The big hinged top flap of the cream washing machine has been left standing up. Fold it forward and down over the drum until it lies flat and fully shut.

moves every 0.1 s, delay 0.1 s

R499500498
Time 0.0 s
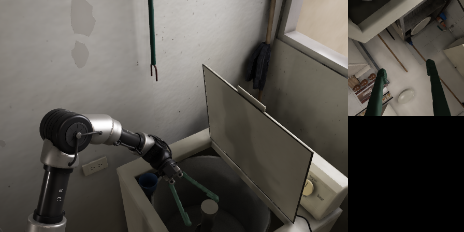C541 R525718385561525425576458549096e426643397

R499495501501499500500
R499490504503497500500
R499483508507494500500
R500477511509492500500
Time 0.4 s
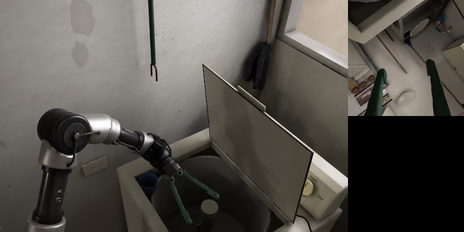C541 R526714387565529429574456550096e424639392

R502471515512490500500
R503467519514489501500
R504465522515488501500
R504464524514487501500
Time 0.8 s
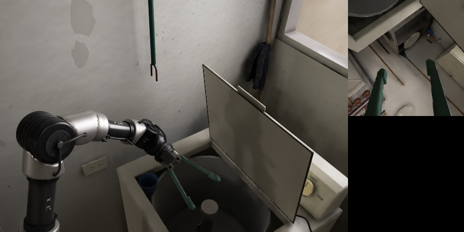C541 R528701396574542448567446552096e420630375

R505465526514488502500
R506466527515488502500
R507467528516488502500
R507466530516488502500
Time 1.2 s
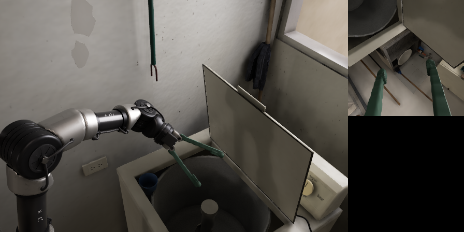C541 R531687408580553472560437550096e418625361

R507467532515488503500
R508468535515488503500
R511468537515489504500
R512469540515489504500
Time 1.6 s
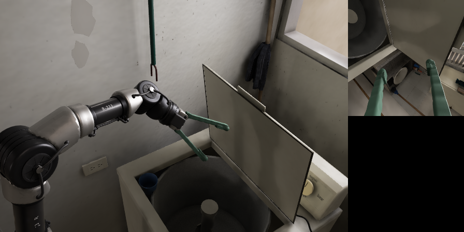C541 R536672423579561498555430545096e419624358

R515471543515488504500
R518473546515488504500
R522478546515489505500
R525485546514490505500
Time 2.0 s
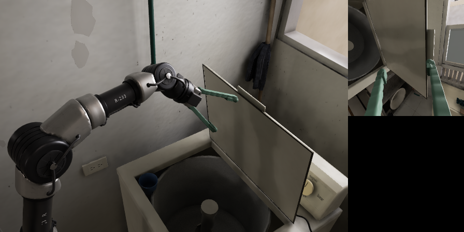C541 R543662440574564521554425539096e424626362

R526492542512491504500
R524500534509493503500
R521506525506496501500
R517510517503498500500
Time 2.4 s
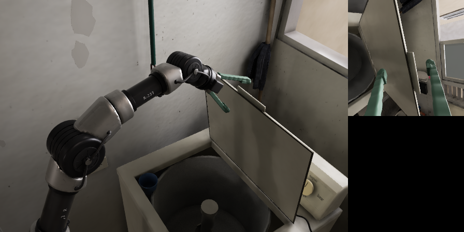C541 R556659458566564539555423533096e442635374

R511509510
R506506505
R502503501
hold
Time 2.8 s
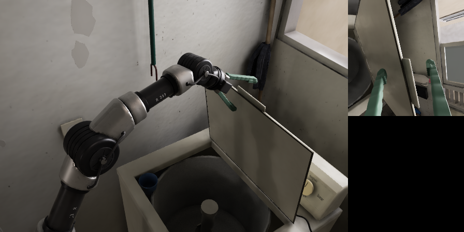C541 R560662461566563540554423533096e447638377

R497501499
hold
hold
hold
hold
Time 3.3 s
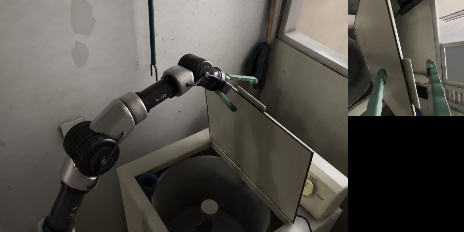C541 R560662461566563540554423533096e447638377

R496499498
hold
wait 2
R497500499500500500466
R495500497
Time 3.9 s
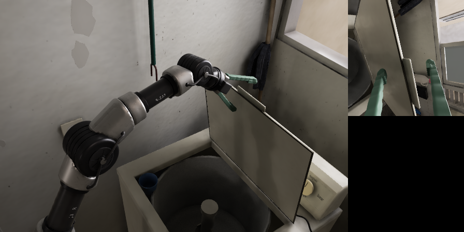C541 R560662461566563540554423533096e446638377

R492500495500501500460
R487500492499501500471
R482502490499501500489
R475506485498501501500
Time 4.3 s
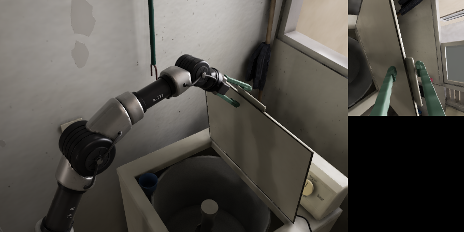C541 R557662460566564540554423533043e444636375

R469508481497502501500
R461513476497502502500
R456517473496502502500
R456520472496502502500
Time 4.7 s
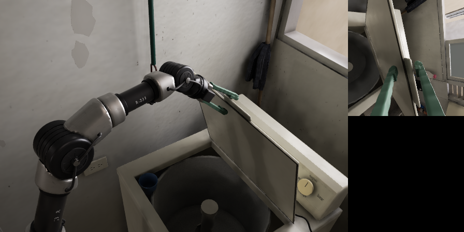C541 R545667452566566536556425534042e432629367

R457522473496503503500
R458526474495503503500
R459528474495503502500
R460532475496503503500
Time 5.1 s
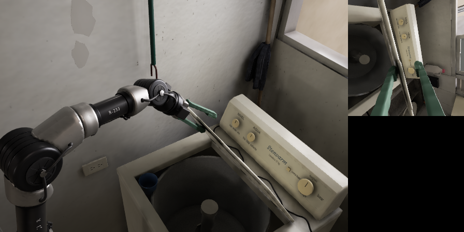C541 R527677441565569531560428536042e420624354

R462534476496502503500
R465536478495502503500
R465538479495502503500
R467540480496502503500
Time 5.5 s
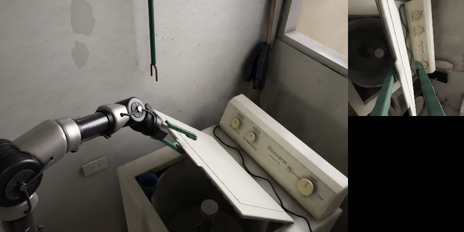C541 R512692431564573525563432538042e414622345

R469542481496502502503
R471545482496503502500
R474546484496503503500
R476547486496502503500
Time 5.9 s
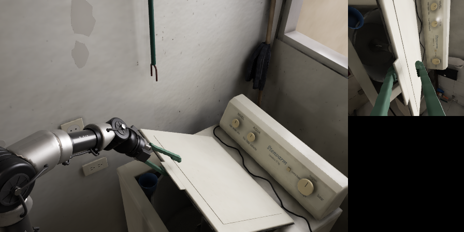C541 R500711423563575519565435540046e412622342

R478549487496502503500
R481550489495502503500
R483551490496502503503e513509552
R486547492496501503500
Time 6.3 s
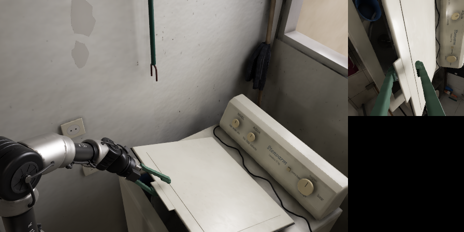C541 R491732418561578512568440541046e414622350

R488542494496501502500
R491537495497502502500
R494531496
R496524497499501501500
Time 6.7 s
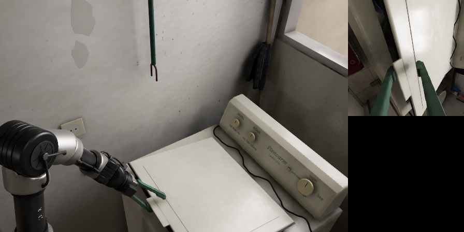C541 R487751416559580507571444543050e416626366

R496517497498501501500
R497512498
R498507499
R498503499
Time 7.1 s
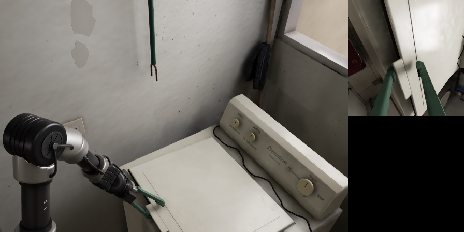C541 R486760415559581505572445543050e417630376

hold
hold
hold
R498501499
R498503498500500501500
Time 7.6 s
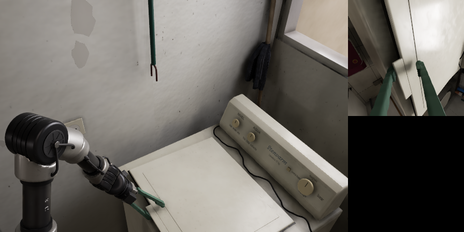C541 R485761415559581505572445543050e417630377

R497503498
R497502497
R497502497
R497501498
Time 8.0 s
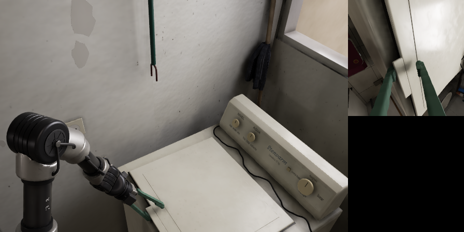C541 R485763414558581505572446544050e417630378

R497501498
R497500498
R497499498
R496499497
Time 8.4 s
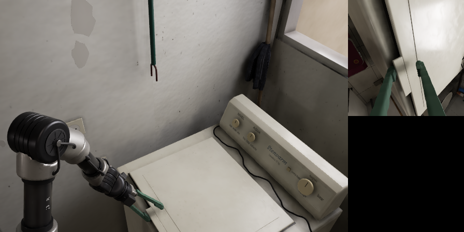C541 R484763414558581505572446544050e417630378

hold
hold
R498499498
hold
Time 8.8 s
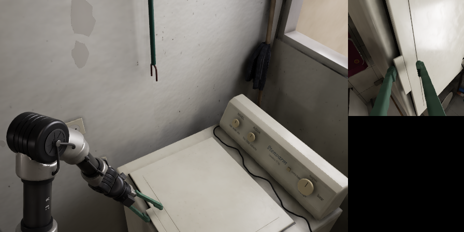C541 R484763414558581505572446544050e417630378

R497499498
hold
hold
hold
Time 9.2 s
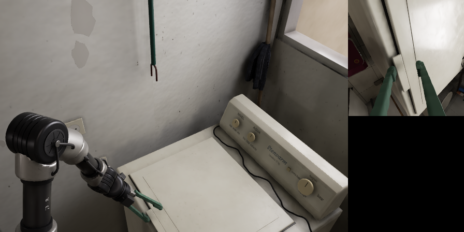C541 R483763414558581505572446544049e417630377

R497500498
hold
R497500498
hold
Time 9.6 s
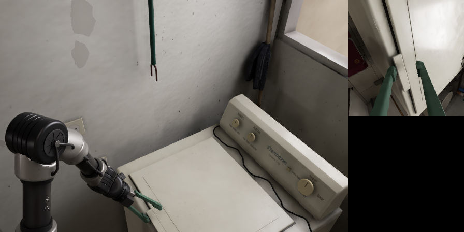C541 R483763413558581505572446544049e417630377

hold
R497500498
hold
R496500498
hold
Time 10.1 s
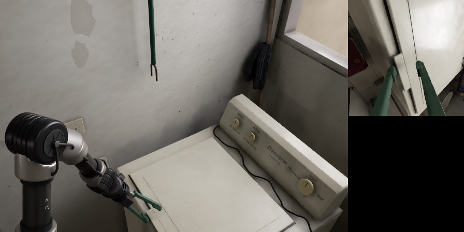C541 R483763413558581505572446544049e417630377

R496500498
R494496496
R492491495500499502512
R491483495500499504500
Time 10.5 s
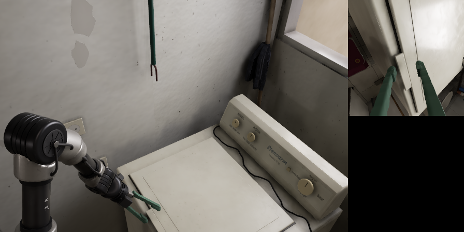C541 R481763412558581505572446543049e416629376

R492475496500499506540
R495467498500498507500
R498461499500498508520
R499461500500498509500
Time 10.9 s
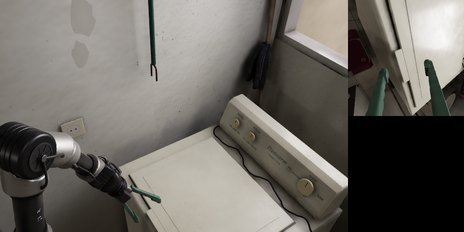C541 R479752411551586506575452545089e415624360

R500464501499497508500
R500470503499497507500
R499479502500499505500
R499489501500500503500
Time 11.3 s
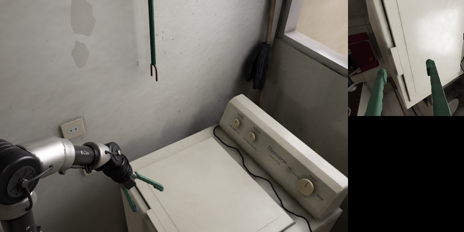C541 R480736412540591508579461548096e413622345

R498495500
hold
hold
hold
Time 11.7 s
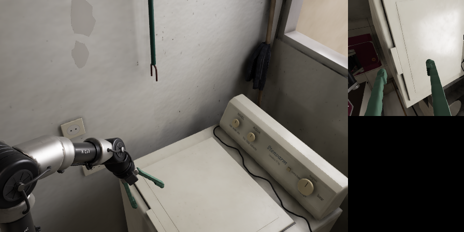C541 R480734412538592508580463548096e412622344

hold
hold
R497500499
hold
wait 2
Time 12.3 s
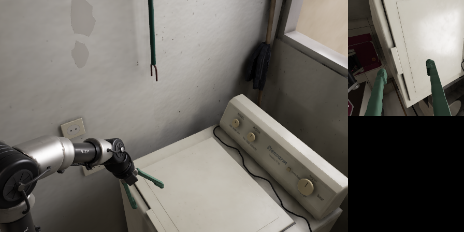C541 R480734412538592508580463548096e412622344

hold
hold
hold
hold
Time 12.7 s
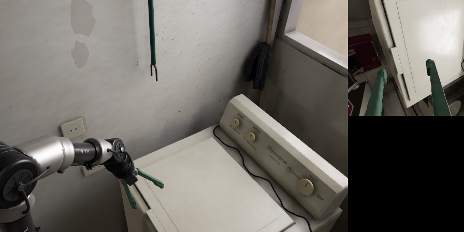C541 R480734412538592508580463548096e412622344

hold
hold
hold
hold
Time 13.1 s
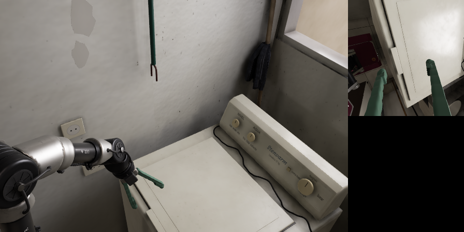C541 R480734412538592508580463548096e412622344

done
